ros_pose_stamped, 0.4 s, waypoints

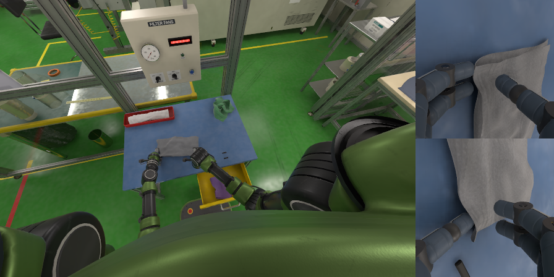R 458 -20 829, 71 0 -71, 69 -19 69, 21, tips 0 -20 145, 12 18 146, -12 18 146. L 494 220 828, 53 0 -85, 83 -21 52, 21, tips 0 20 145, 12 -19 146, -12 -19 146. Base. Camera 94 -14 1709, 45 -11 -88, -23 -97 0
right_pose: {position: {x: 0.4585, y: -0.0197, z: 0.8286}, orientation: {x: 0.713, y: 0.588, z: 0.297, w: 0.243}}
right_gripper: {position: 0.0207}
right_thumb: {thumb_x: 0.0000, thumb_y: -0.0198, thumb_z: 0.1453}
right_index: {index_x: 0.0115, index_y: 0.0178, index_z: 0.1462}
right_middle: {middle_x: -0.0115, middle_y: 0.0183, middle_z: 0.1463}
left_pose: {position: {x: 0.4944, y: 0.2197, z: 0.8283}, orientation: {x: 0.747, y: 0.605, z: 0.215, w: 0.173}}
left_gripper: {position: 0.0213}
left_thumb: {thumb_x: 0.0000, thumb_y: 0.0197, thumb_z: 0.1449}
left_index: {index_x: 0.0115, index_y: -0.0186, index_z: 0.1460}
left_middle: {middle_x: -0.0115, middle_y: -0.0188, middle_z: 0.1464}
base: {forward: 0.0000, left: 0.0000, turn_left: 0.000}

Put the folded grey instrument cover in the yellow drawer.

right_pose: {position: {x: 0.4570, y: -0.0200, z: 0.8313}, orientation: {x: 0.713, y: 0.587, z: 0.297, w: 0.243}}
right_gripper: {position: 0.0283}
right_thumb: {thumb_x: 0.0000, thumb_y: -0.0233, thumb_z: 0.1458}
right_index: {index_x: 0.0115, index_y: 0.0223, index_z: 0.1467}
right_middle: {middle_x: -0.0115, middle_y: 0.0224, middle_z: 0.1468}
left_pose: {position: {x: 0.4933, y: 0.2199, z: 0.8300}, orientation: {x: 0.747, y: 0.605, z: 0.214, w: 0.171}}
left_gripper: {position: 0.0277}
left_thumb: {thumb_x: 0.0000, thumb_y: 0.0227, thumb_z: 0.1454}
left_index: {index_x: 0.0115, index_y: -0.0219, index_z: 0.1468}
left_middle: {middle_x: -0.0115, middle_y: -0.0222, middle_z: 0.1471}
base: {forward: 0.0001, left: 0.0002, turn_left: 0.000}
